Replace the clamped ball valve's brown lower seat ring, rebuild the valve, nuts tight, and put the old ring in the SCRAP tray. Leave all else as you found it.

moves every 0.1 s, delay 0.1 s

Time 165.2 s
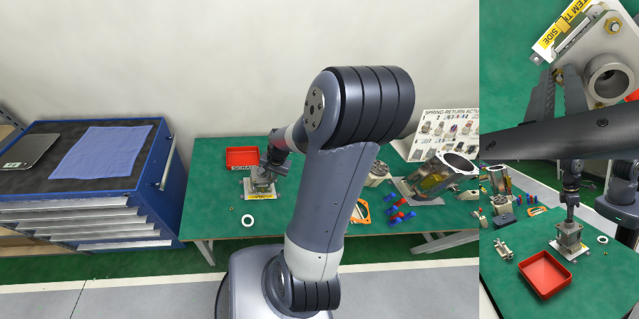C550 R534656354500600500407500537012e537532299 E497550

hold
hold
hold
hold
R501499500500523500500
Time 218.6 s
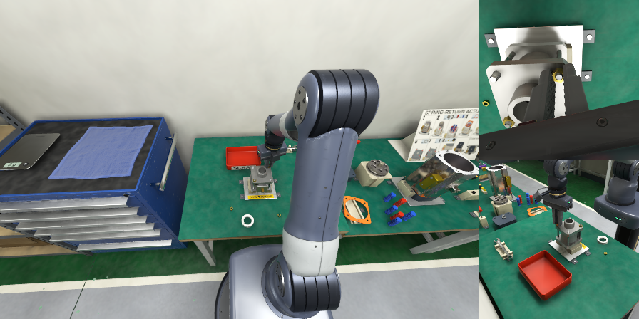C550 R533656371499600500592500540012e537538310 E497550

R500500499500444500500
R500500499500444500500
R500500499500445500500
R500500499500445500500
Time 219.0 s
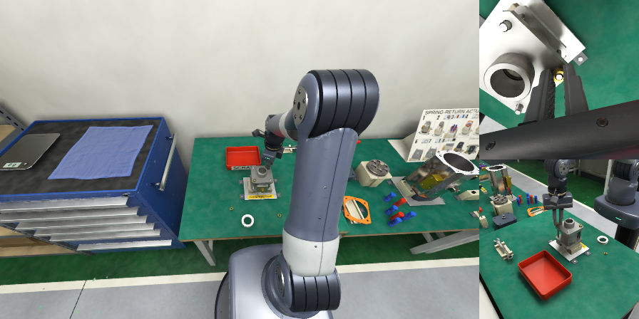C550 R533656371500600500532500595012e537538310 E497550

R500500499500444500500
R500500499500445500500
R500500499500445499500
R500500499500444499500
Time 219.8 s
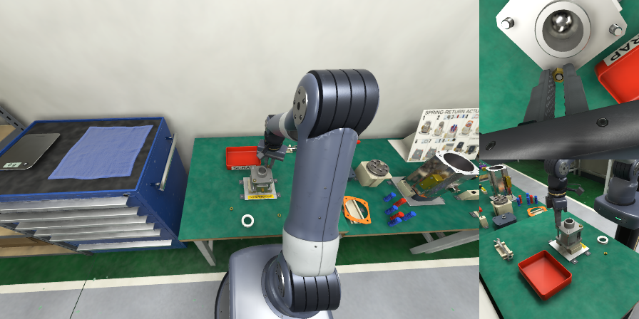C550 R533656371500600500405500530013e537538309 E497550

R500499499500492500500
hold
R501499500500500500500
hold
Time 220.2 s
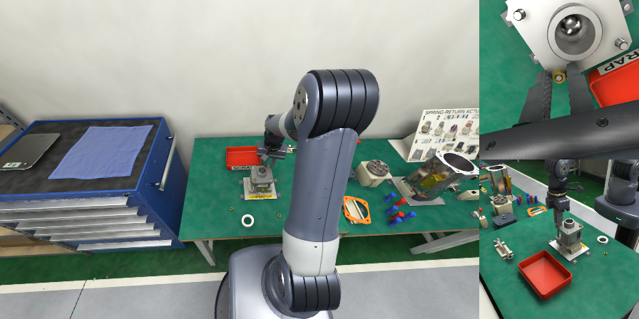C550 R533656370500600500401500517019e537538309 E497550

hold
hold
R500500499500523500500
R500500499500546501500
R500499499500555501500
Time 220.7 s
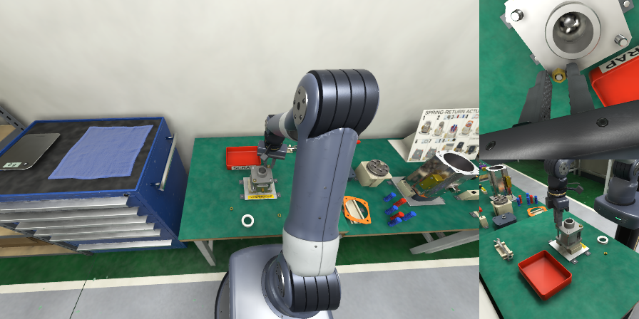C550 R533656371500600500404500529019e537538310 E497550

R501499499500556500500
R501499500500555500500
R500500500500556500500
R500500499500555500500
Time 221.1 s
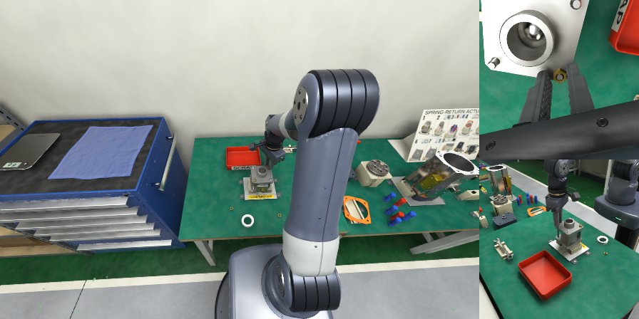C550 R533656371500600500457500590019e537538310 E497550

R500500499500556500500
R501499499500555500500
R501499500500555500500
R501499500500556500500
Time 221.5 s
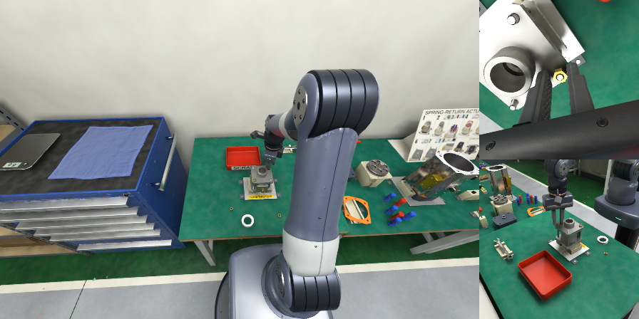C550 R533656371500600500538500593019e537538310 E497550

R500500499500555501500
R500500499501556501500
R501499499500556500500
R501499499500555500500
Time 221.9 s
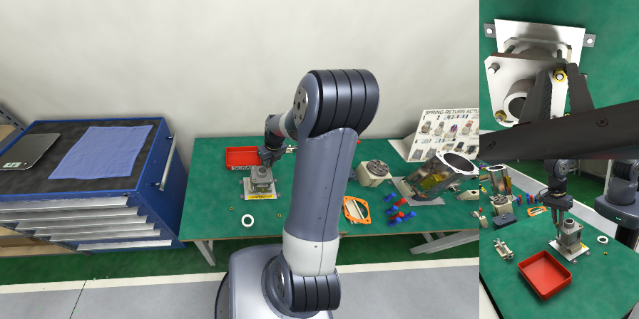C550 R533656371499600500594500534019e537538310 E497550

R500500500500555500500
R500500499500555500500
R500500499500555501500
R500499499501556501500
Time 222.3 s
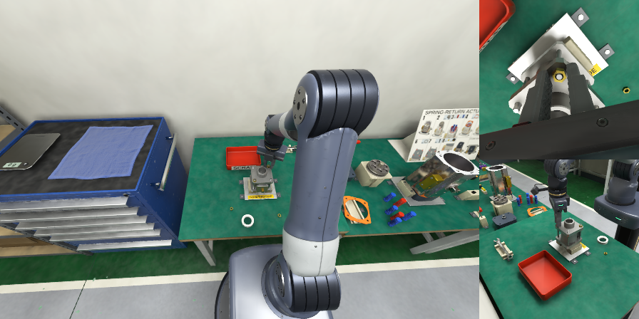C550 R533656371500600500589500453019e537538310 E497550

R501499500500556500500
R501499499500556500500
R500500499500556500500
R500499499500555500500
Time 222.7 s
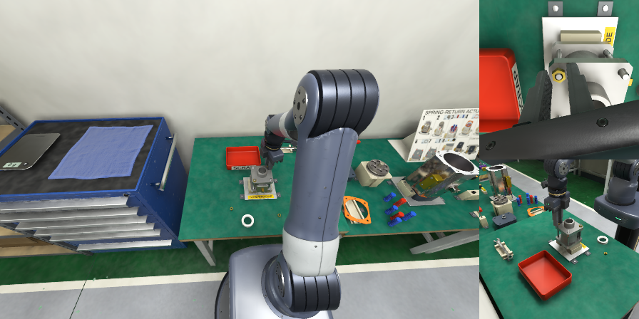C550 R533656371500600500524500403019e537538310 E497550

R500500500500554501500
R501500500501549501500
R501499499500540500500
R500499499500523500500
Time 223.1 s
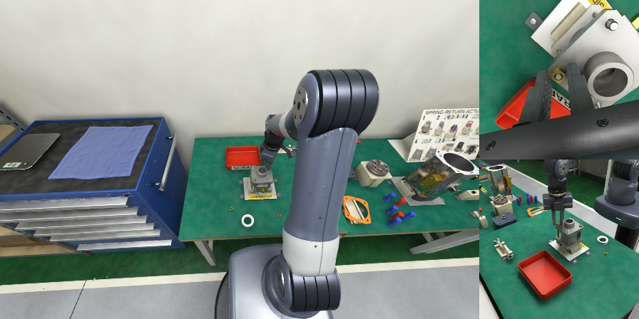C550 R533656371499600500448500414019e537538310 E497550

R500500500500508500500
hold
R501499499500500500490
hold
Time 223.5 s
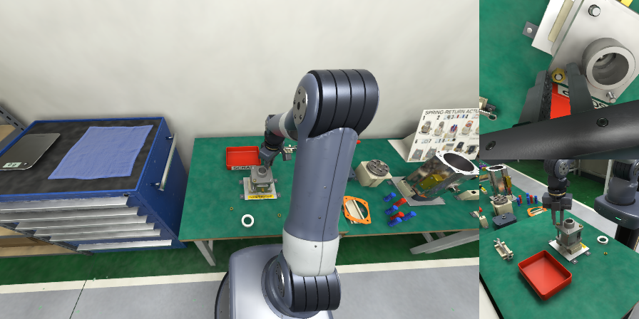C550 R533656371500600500431500427019e537538310 E497550

hold
hold
R500499499500496500500
R500499499500476500497
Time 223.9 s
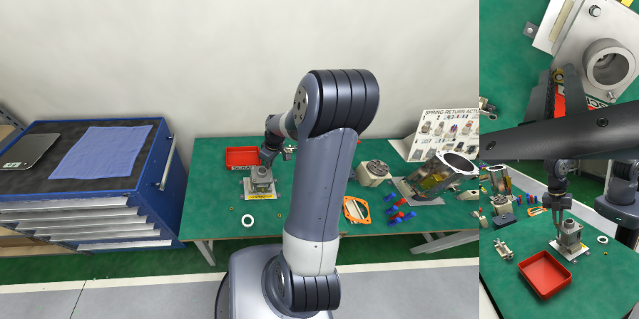C550 R533656371500600500431500427012e537538310 E497550

R500499499500456500497
R500499499500446500497
R500499499500444500506
R500499499500445500500
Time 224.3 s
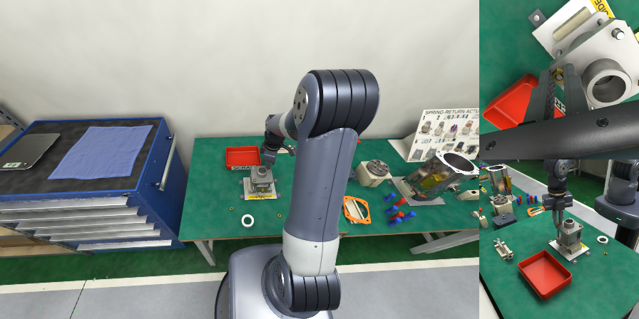C550 R533656371500600500480500402012e537538310 E497550

R500499499500445500500
R500499499500445500500
R500499499500445500500
R500499499500444500500
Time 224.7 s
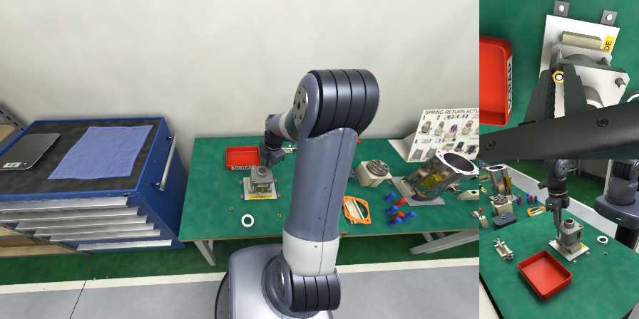C550 R533656371500600500558500419012e537538310 E497550

R500499499500444500500
R500499499500445500500
R500499499500444500500
R500499499500444500500
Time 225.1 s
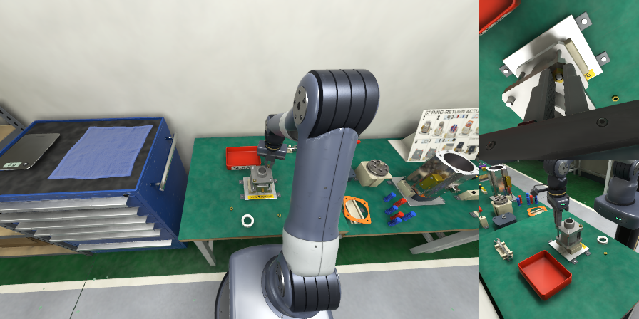C550 R533656371500600500599500489012e537538310 E497550

R500499499500445500500
R500499499500445500500
R500499499501444500500
R500499499501444500500
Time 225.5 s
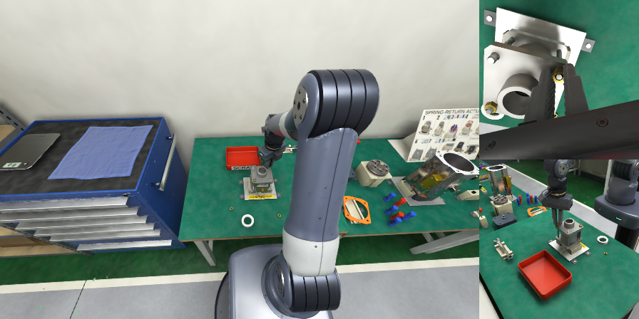C550 R533656371500600500575501566012e537538310 E497550

R500499499500445499500
R500499499500445499500
R500499499500444500500
R500499499500445500500
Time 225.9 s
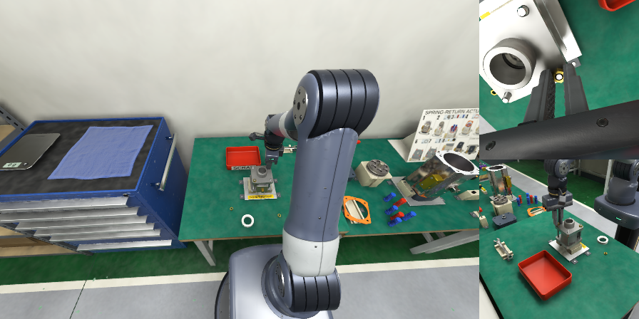C550 R533656371500600500501500600012e537538309 E497550

R500499499500445500500
R500499499500445500500
R500499499500445500500
R500499499500451500500
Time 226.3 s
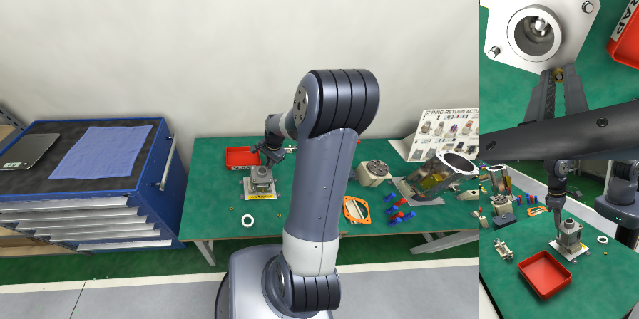C550 R533656371500600500427500568012e537538309 E497550

R500499499500460500510
R500499499500477500507
hold
R501500499500499500500
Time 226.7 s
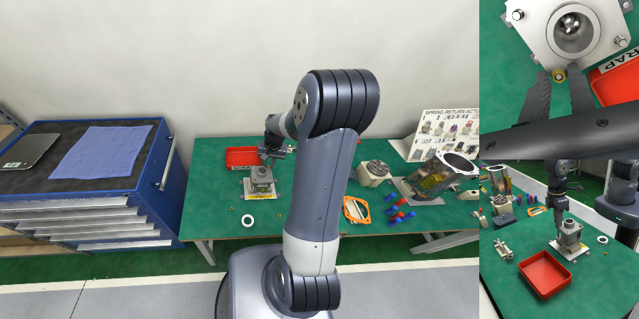C550 R533656371500600500402500517021e537538309 E497550

R501500499500504500500
R501500499500523500500
R500499500500544500500
R500499500500554500500
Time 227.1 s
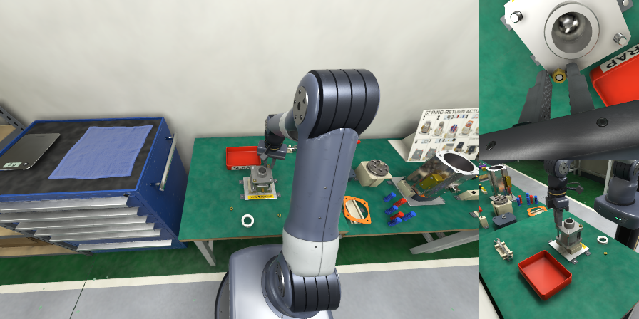C550 R533656371500600500405500530019e537538309 E497550

R500500499500555500500
R501500499501556500500
R501499499501556500500
R500499499500555501500
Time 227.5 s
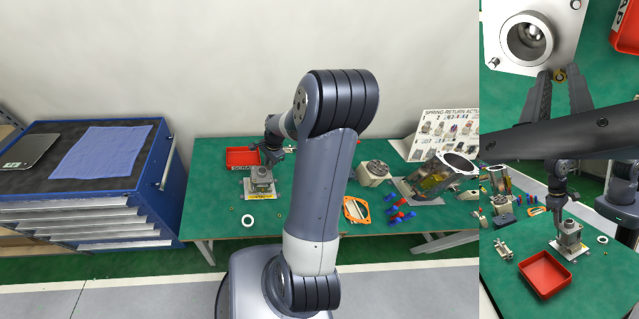C550 R533656371500600500457500590019e537538309 E497550

R500500499500556501500
R501500500500555500500
R501499500500556500500
R500499499500555501500
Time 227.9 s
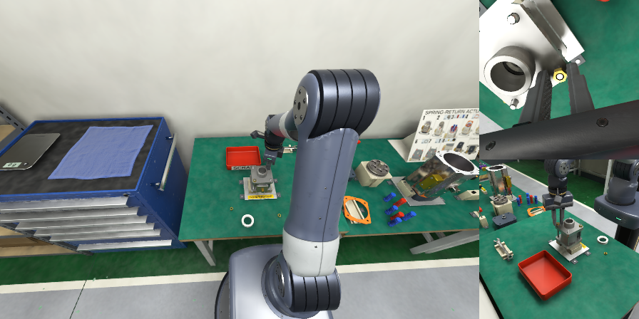C550 R533656371500600500538500592019e537538309 E497550

R500500499500555501500
R500500499500556500500
R501499500500554500500
R501499500500548500500
